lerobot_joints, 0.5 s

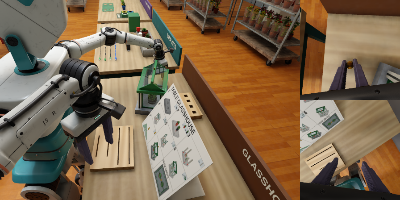R joints 146 53 -110 124 130 -94 101, 301 -209 302, 0 0 -100, -57 -82 0, 72. L joints 90 58 -108 53 -83 62 -164, 577 569 38, 23 9 -97, 36 -93 0, 20. Torso joints 391. Base. Camera 428 -521 768, 4 75 -66, 100 -2 3
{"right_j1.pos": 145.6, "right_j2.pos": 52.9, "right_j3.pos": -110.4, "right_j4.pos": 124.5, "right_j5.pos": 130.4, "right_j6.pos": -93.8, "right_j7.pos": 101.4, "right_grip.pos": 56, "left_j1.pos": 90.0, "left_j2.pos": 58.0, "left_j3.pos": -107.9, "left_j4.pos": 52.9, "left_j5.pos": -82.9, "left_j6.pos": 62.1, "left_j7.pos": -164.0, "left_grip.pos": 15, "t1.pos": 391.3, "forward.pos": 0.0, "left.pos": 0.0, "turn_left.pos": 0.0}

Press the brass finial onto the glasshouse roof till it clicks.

{"right_j1.pos": 145.6, "right_j2.pos": 53.0, "right_j3.pos": -110.4, "right_j4.pos": 124.5, "right_j5.pos": 130.4, "right_j6.pos": -93.9, "right_j7.pos": 101.4, "right_grip.pos": 56, "left_j1.pos": 106.1, "left_j2.pos": 59.9, "left_j3.pos": -109.7, "left_j4.pos": 61.1, "left_j5.pos": -85.2, "left_j6.pos": 75.7, "left_j7.pos": -158.5, "left_grip.pos": 0, "t1.pos": 391.1, "forward.pos": -0.3, "left.pos": 0.0, "turn_left.pos": 0.0}
